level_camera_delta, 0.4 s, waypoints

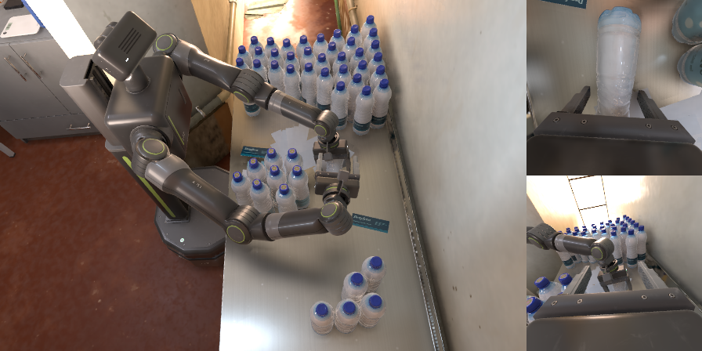R 88 885 569, 13 23 96, 99 7 -15, 86. L 96 1123 679, 13 96 -25, -97 17 15, 87. Camera 1151, -12 85 51, 99 14 0

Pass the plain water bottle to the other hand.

R500499499500500500504 L500499500500500500435
